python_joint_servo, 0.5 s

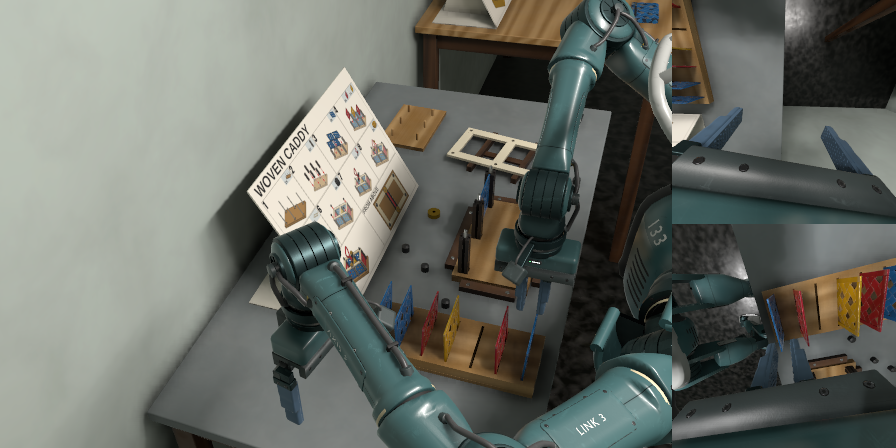R joints 126 -1 -104 111 -59 67 0, 267 70 131, 0 -1 -100, 98 21 0, 19. L joints 130 70 -113 98 105 -103 27, 418 399 215, 0 0 -100, 0 100 0, 110. Torso joints 279. Base. Camera 31 855 954, 46 -62 -63, -83 -55 -8
right.servo_j([2.191, -0.017, -1.810, 1.945, -1.035, 1.172, -0.009])
right.gripper.move(0.019)
left.servo_j([2.271, 1.218, -1.966, 1.706, 1.837, -1.805, 0.472])
left.gripper.move(0.110)
torso.move(0.279)
base.move(0.000, 0.000, 0.000)

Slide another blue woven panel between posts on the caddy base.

right.servo_j([2.169, -0.087, -1.824, 1.927, -1.062, 1.131, 0.038])
